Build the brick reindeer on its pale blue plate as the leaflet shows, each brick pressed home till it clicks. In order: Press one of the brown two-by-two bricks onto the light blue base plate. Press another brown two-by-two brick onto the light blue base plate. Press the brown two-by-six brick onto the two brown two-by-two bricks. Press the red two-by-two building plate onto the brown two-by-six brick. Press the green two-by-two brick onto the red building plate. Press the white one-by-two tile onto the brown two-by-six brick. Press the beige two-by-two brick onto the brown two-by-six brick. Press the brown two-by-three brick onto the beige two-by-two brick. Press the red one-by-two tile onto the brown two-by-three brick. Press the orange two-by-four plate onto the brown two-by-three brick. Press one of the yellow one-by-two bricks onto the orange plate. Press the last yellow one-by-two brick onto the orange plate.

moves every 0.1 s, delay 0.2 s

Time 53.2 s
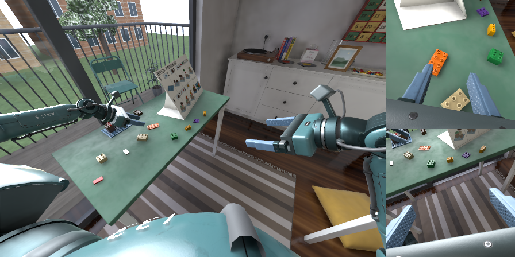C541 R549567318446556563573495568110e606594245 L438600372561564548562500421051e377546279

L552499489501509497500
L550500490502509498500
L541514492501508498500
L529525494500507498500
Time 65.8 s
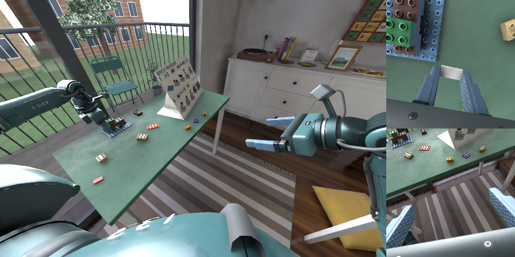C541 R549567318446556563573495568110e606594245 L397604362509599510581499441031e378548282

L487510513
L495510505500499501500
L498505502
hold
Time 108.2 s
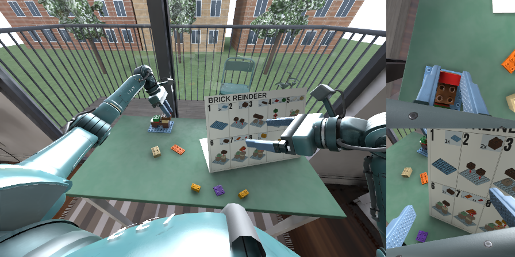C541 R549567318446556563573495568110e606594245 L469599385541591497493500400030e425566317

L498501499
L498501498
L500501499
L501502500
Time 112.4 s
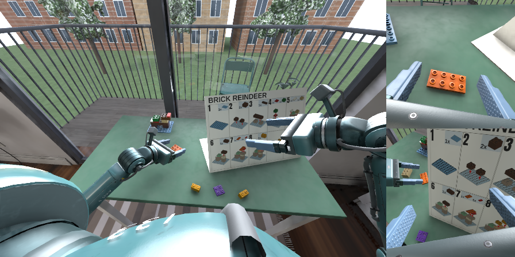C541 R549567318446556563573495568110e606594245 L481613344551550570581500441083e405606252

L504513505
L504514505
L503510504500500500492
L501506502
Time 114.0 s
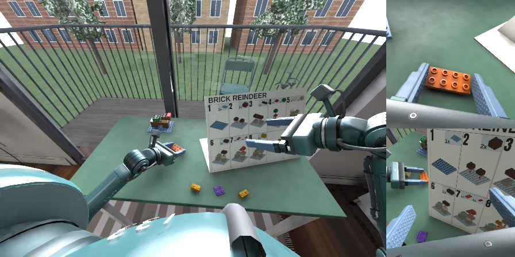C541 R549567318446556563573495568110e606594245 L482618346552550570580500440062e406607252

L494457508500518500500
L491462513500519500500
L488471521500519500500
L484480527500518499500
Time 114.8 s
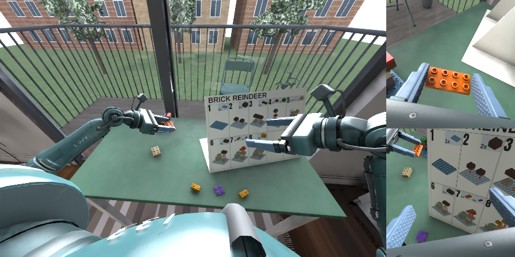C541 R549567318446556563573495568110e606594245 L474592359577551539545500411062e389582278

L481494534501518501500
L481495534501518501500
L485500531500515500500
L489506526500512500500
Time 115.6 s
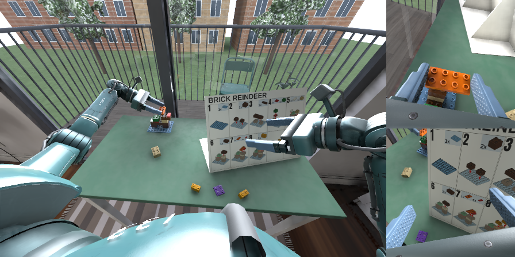C541 R549567318446556563573495568110e606594245 L461590384587549499499500400062e413572310

L501508501
L500503500500500500500
hold
hold
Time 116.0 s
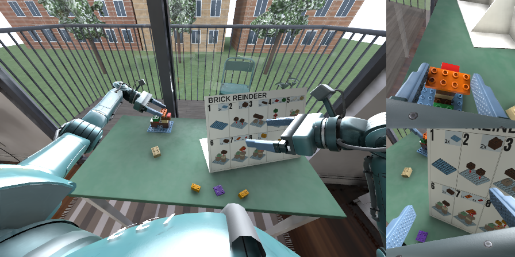C541 R549567318446556563573495568110e606594245 L461595386586550494494500400062e419569314

hold
L502502500
L504504499500501500500
L504505499
L502505499
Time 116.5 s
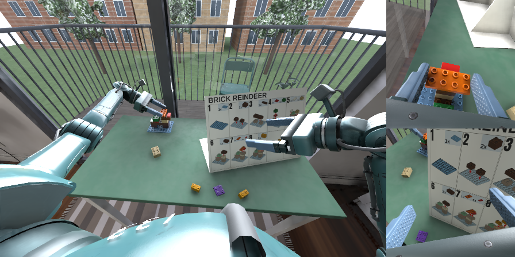C541 R549567318446556563573495568110e606594245 L461596386587550494493500400062e419569314

L501503499
L501501498
L501501500
L501501502
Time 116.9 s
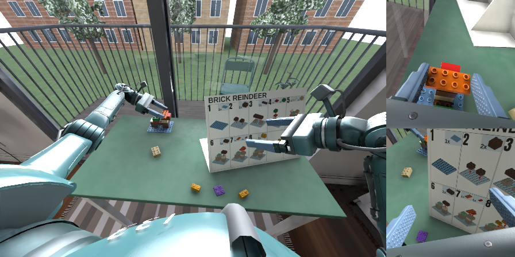C541 R549567318446556563573495568110e606594245 L463597385586550493492500400062e420570314

L499501502
L497501501
L497501499
L499501498
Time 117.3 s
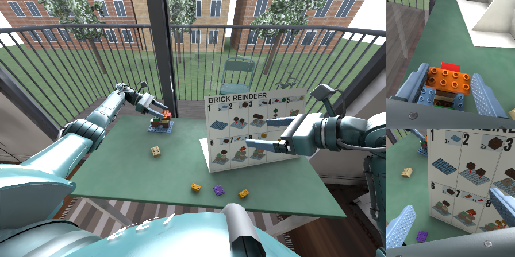C541 R549567318446556563573495568110e606594245 L463597386587550493492500400062e420569314

L501501499
hold
L501504501500500501500
L501507500
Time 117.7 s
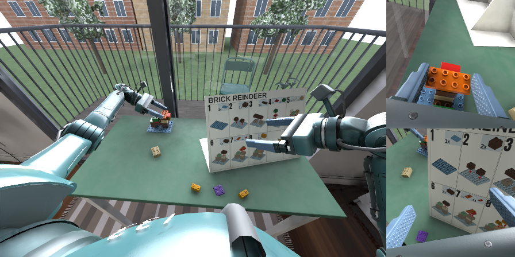C541 R549567318446556563573495568110e606594245 L462597385587550493492500400062e419570314

L501510500499500502500
L501513499
L500511499499500502500
hold
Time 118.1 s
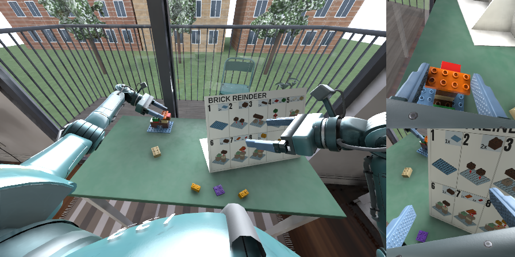C541 R549567319446556563573495568110e606594245 L462598386586550493492500400062e420569315

hold
R507503501500500501500 L501508500
R517505501501501502500 L501505500500500501500
R529508502502502503500 L501503500
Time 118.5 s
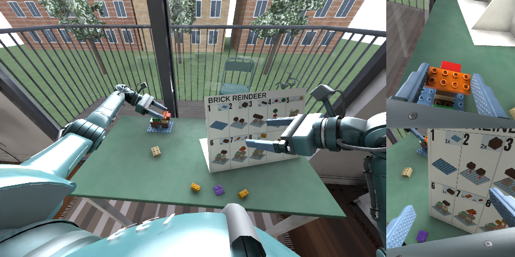C541 R549567319446556563573495568110e606595245 L462598386586550493492500400062e420570315

R536510502503502505500 L501502501500500501510
R540511501503502506500
R541511501503502506500e499509469 L502498500500500500500
R539513501504502505500 L504490499
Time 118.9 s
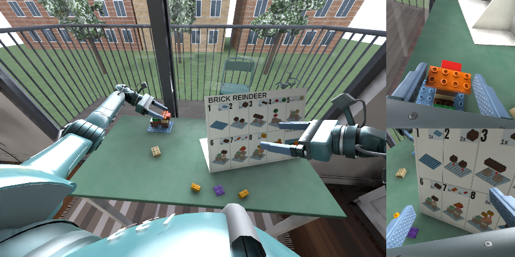C541 R562571319444551566575497566110e609597235 L462599386586550493493500400072e420570314

R534516502503502505500 L508484497500500501463
R521514503502502503500 L514484487500499503500
R508511504 L519487476500499504500
R501509503 L522491467500499504500e477521476
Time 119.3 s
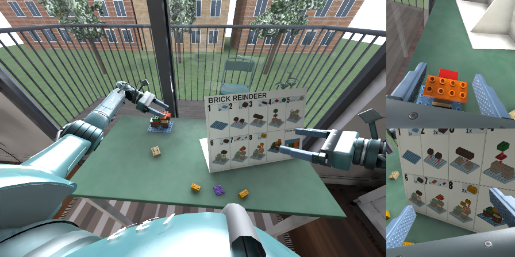C541 R578577319442543569577500564110e608600223 L465594384585552493493500400064e419570314

R500506502500500500500 L525495460501497505500e476521473
L526499454500495506500
R499500500 L527500452500494507500
L527500452500494507500
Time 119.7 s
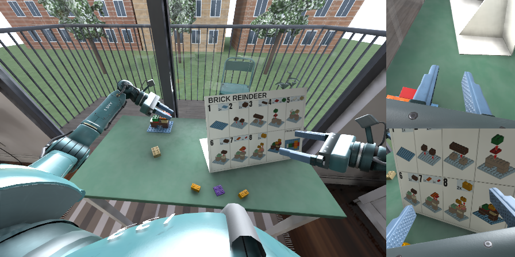C541 R578580320443543570577500564110e607601221 L475592370581558498497500400035e409578304

L527500453500494507500
L527501453499493507500
L527501453499493508500
L527501453499493508500
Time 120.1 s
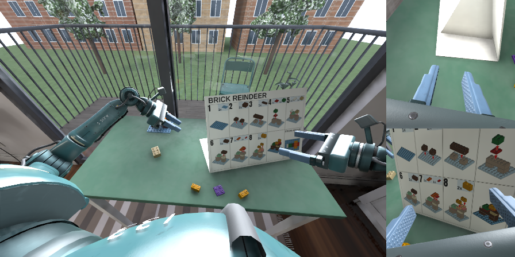C541 R578580320443543570577500564110e607601221 L487592350574567505507500400035e400581295

L527500453499493508500e511506506
L528500454498492508500
L531500456498492509500
L533500458498492508500
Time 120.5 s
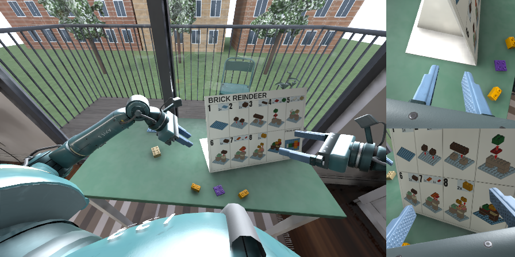C541 R578580320443543570577500563110e607601222 L498592330565575512518500402035e400581294

L536500461497493508500
L538501464497493508500
L541505468497493508500
L542512470497493507500e561500515
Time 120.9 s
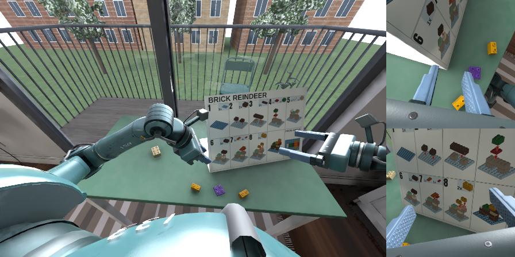C541 R578579320443543570577500563110e607601222 L513592313553583516529500404035e417586303

L541522474497493507500e551495511
L538529477498493506500e543494507
L534533479498494505500e538501498
L529532483498495504500
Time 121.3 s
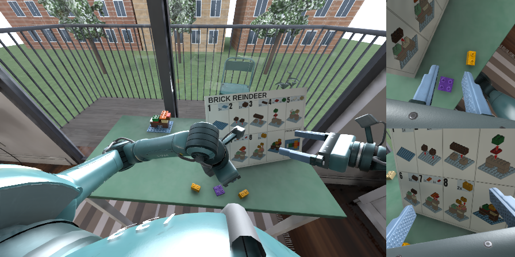C541 R578580320443543570577500563110e607601222 L531599301542589518539500408035e443587310

L520524488498498503500
L512515493
L506507497
L502503498
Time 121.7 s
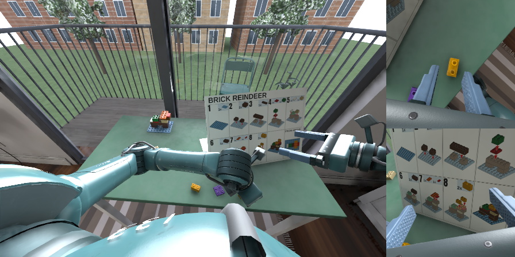C541 R578580320443543570577500563110e607601222 L542611295536591518544500410035e456588308

hold
L500500500
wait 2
L501503501
L502507502500499500500
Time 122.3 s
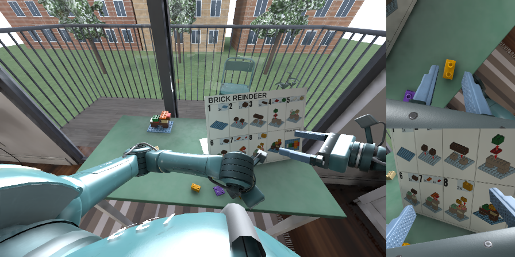C541 R578580320443543570577500564110e607601222 L543612294536591518544500410035e457589308

L504513503
L505516503500499500500
L504513502
L502507501500500500492
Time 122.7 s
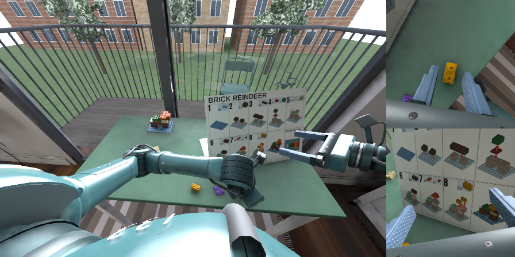C541 R578580320443543570577500564110e607601222 L544616295536591518545500411035e457590307

L501503501
L500502501
L500501500
hold
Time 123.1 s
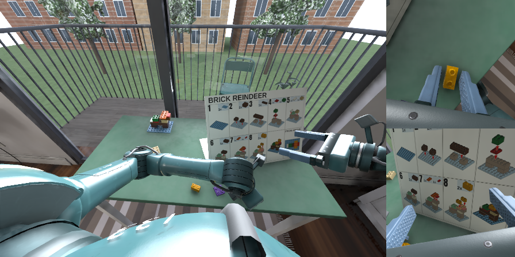C541 R578580320443543570577500564110e607601222 L545619295536592518545500411027e457591306

L500500500500500499472
hold
hold
hold
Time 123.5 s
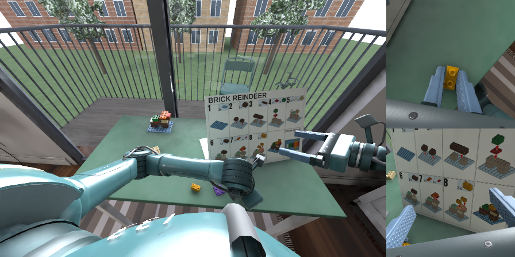C541 R578580320443543570577500564110e607601222 L545619295537591518545500411015e457591306

L499499500
L494492501
L487483504
L476475511
L465472519
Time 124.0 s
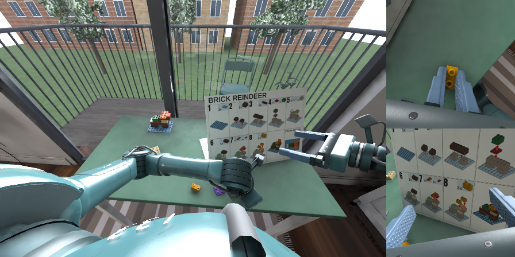C541 R578580320443543570577500564110e606601222 L544618296537591518545500411014e456591306

L458475524500502501500
L456480526500505501500
L456484527500506500500
L455486528500507500500
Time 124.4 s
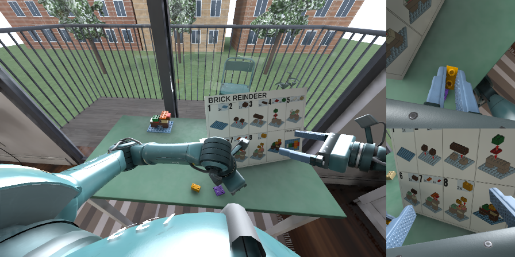C541 R578580320443543570577500564110e607601222 L530607302537591518544500410014e444586311

L455487529500507500500
L457487531499507500500
L459488533499507500500
L461490536500508500500
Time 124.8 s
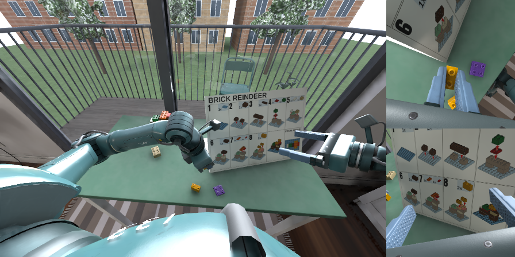C541 R578580320443543570577500564110e607601221 L511600314539591515535500406014e421578310

L464492540501508500500
L467493543501508500500
L470494547500508501500
L474495548500508501500
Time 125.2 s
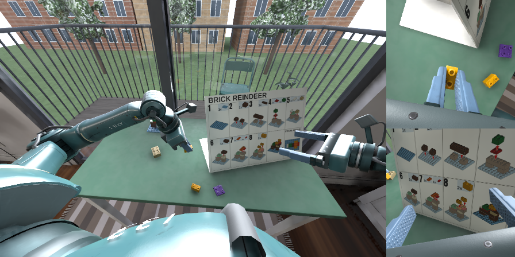C541 R578580320443543570577500564110e607601222 L494596329540591510524500403014e404570305

L477497549501508500500
L478497550501508500500
L478498550501508500500
L478497550501508500500
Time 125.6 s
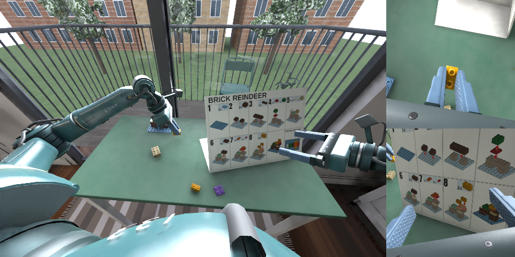C541 R578580320443543570577500563110e607601222 L482594349541591505512500401014e402566305

L478498551501507501500
L478498551501506501500
L479500549501506501500
L480502545501505501500
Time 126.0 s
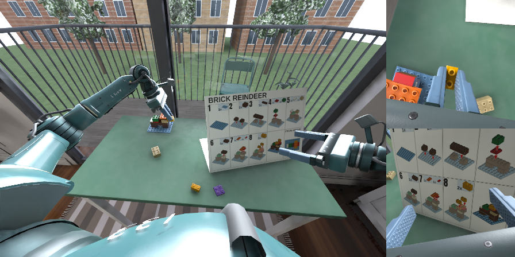C541 R578580320443543570577500563110e607601222 L471592373541591500500500400014e412562313

L484504534501504501500
L489505522
L494505511
L498503505
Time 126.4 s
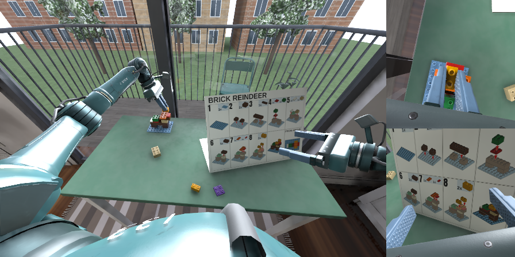C541 R578580320443543570577500563110e607601221 L464593388541591497493500400014e422556319

L499501502
hold
hold
L501502499
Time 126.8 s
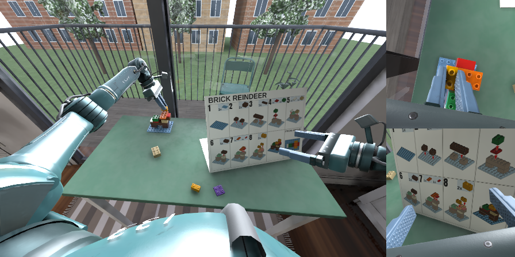C541 R578580320443543570577500564110e607601222 L462594392541591497493500400014e425555320

L501503499
L500503499
L500503500
L500504500
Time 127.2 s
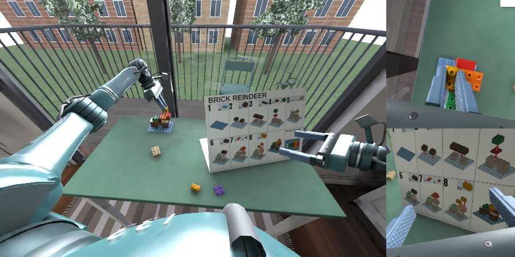C541 R578580320443543570577500564110e607601222 L462595391540591497493500400014e425555320

L500504500
L500503500
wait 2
L500502500
L500501500
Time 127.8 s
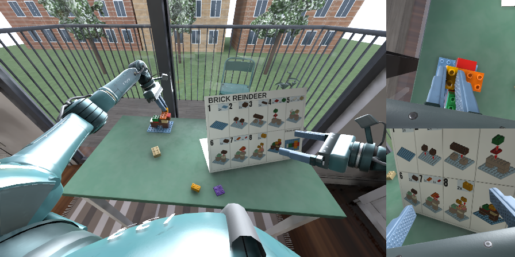C541 R578580320443543570577500564110e607601222 L462596391541591498493500400014e425556320

L500501499
L500501498
L501501500
L501501502
L500501502
L497501501
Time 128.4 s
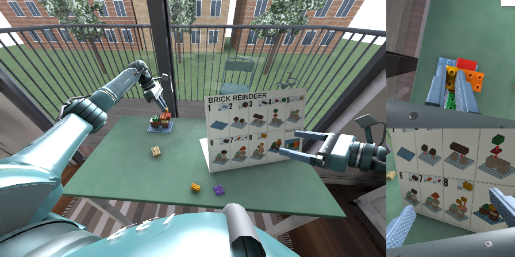C541 R578580320443543570577500564110e607601222 L463596391541591497493500400014e424556320

L497501499
hold
L501502499
hold
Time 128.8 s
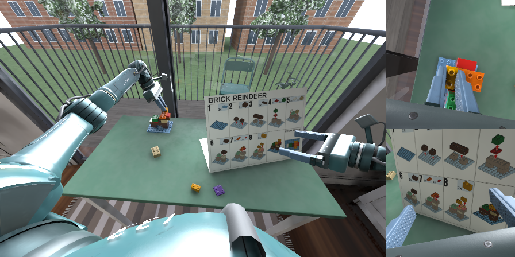C541 R578580320443543570577500564110e607601222 L462596391541591498493501400014e424556320

L502503500
L501504500
L501506499
L500506499
L500505499
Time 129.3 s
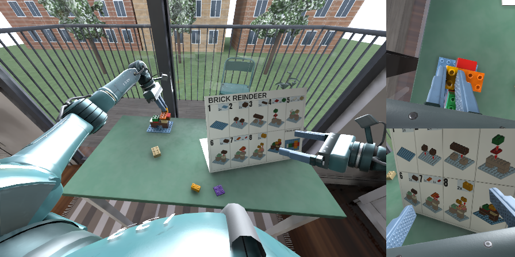C541 R578580320443543570577500564110e607601222 L462596391540591498493501400014e424556320

hold
hold
L501504499
L501502499499500500510
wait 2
R500500500
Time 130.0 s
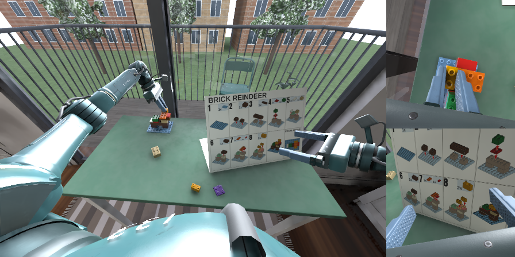C541 R578580320443543570577500564110e607601222 L462597391541591497493500400019e424556320

L500498500
L499489500
L499479498
L504475484500501498500
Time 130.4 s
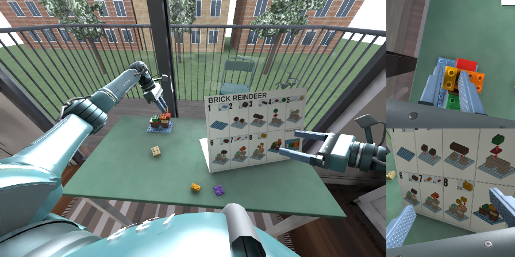C541 R578580320443543570577500564110e607601222 L462596391541591497493500400024e424556320

L512479468500503495511
L517491456499505494500
L521501450499505493500
L523506446498505492500e473524478
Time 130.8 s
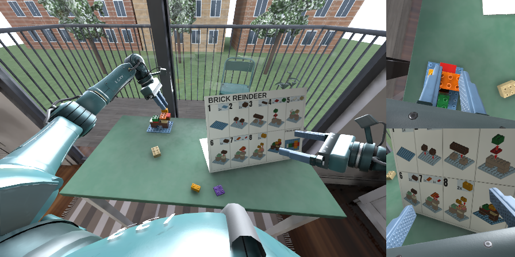C541 R578580320443543570577500564110e607601222 L465587382544590496490501400030e417557317

L524507445498506492500
L524507445498506491500
L524507445497506491500
L523506445497506491500
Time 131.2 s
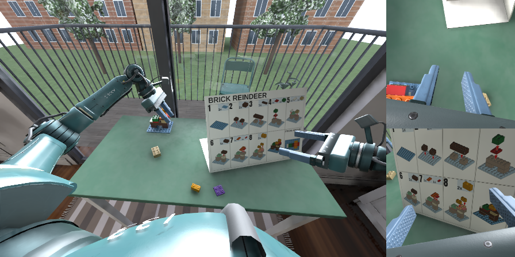C541 R578580320443543570577500564110e607601221 L475590360553585491482501402035e406565308

L523506446497506491500
L523506446497506491500
L523507446497506491500
L523506446497506492500
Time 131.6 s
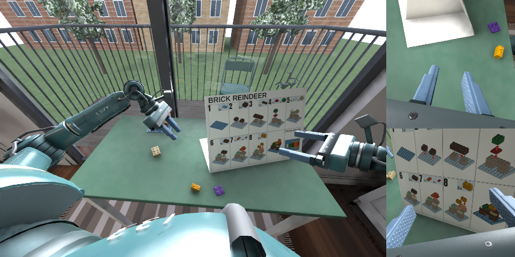C541 R578580320443543570577500564110e607601222 L485592337562577484474501403035e398571300

L523506446497506492500
L523507447497506493500
L521510450497505493500
L516523463497505494500
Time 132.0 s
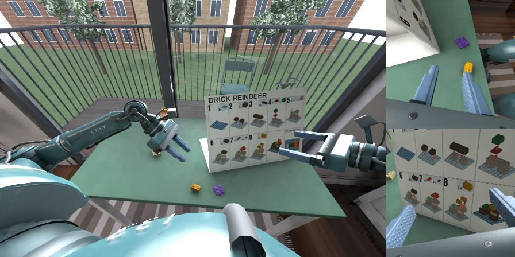C541 R578580320443543570577500564110e607601222 L495595314568569476466501406035e394575293

L509536478497504495500
L504534491498502497500
L501523497
L500513500
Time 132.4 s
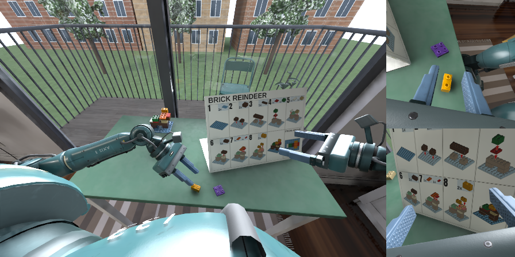C541 R578580320443543570577500564110e607601221 L501606300572562469460500408035e394581288

L500506500500500500500
hold
hold
hold
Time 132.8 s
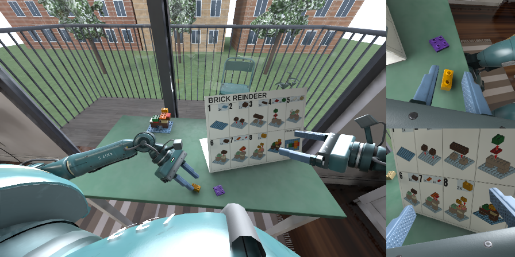C541 R578580320443543570577500564110e607601221 L501611300572562468460500408035e394583286

L501503500
L503507499
L505513498
L506517498500499500500
L505514498
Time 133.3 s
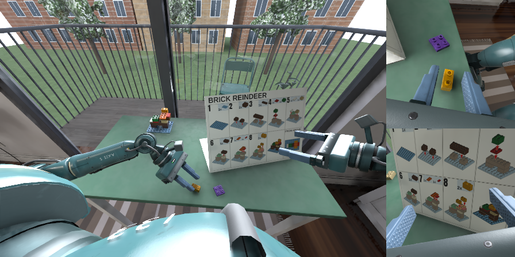C541 R578580320443543570577500564110e607601221 L502613300572562468460500408035e395584286

L503508499500500500492
L501504500
hold
hold
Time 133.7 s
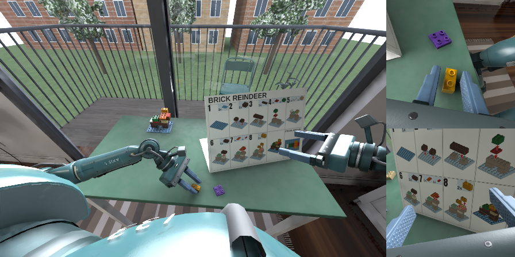C541 R578580320443543570577500564110e607601222 L504618299572562469460500408027e397587285

L500500500500500500473
hold
hold
hold
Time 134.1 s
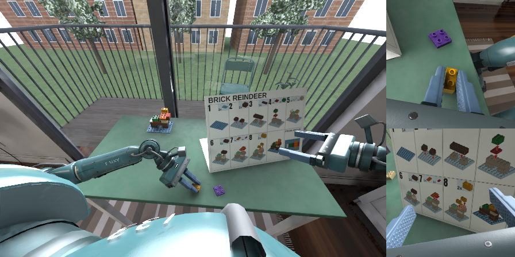C541 R578580320443543570577500564110e607601222 L504618299572562469460500408015e397587285

L500498500
L499490500500499500500
L497479503
L492469514500497500500
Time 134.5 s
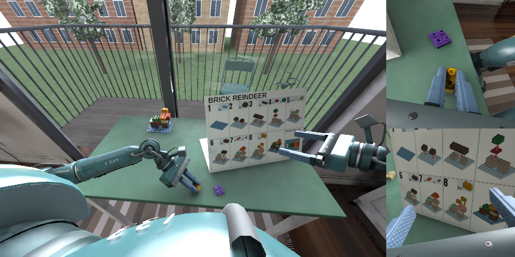C541 R578580320443543570577500564110e607601221 L504618299572562469460500408014e397587285

L485464526500496500500
L479470538500495500500
L476479545500495500500
L475486548500495499500
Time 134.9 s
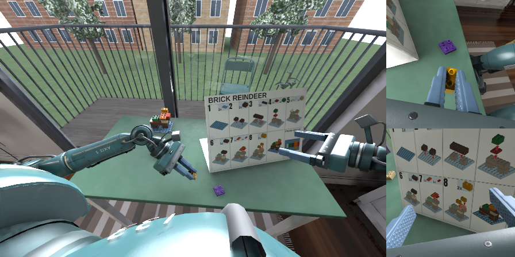C541 R578580320443543570577500564110e607601221 L499605307574562472465500406014e394581287

L475488549500495500500
L474489549500494500500
L474488550500493500500
L474489549500494500500
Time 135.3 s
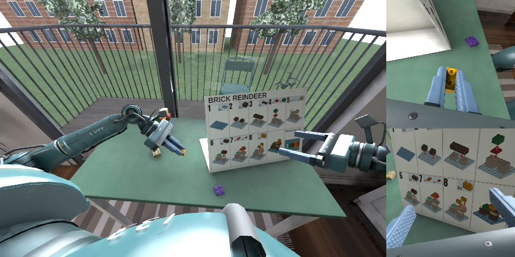C541 R578580320443543570577500563110e607601221 L488598327576561478472500404014e392576289

L474489549500494501500
L475489549501494501500
L475489549501494500500
L474489550500494500500
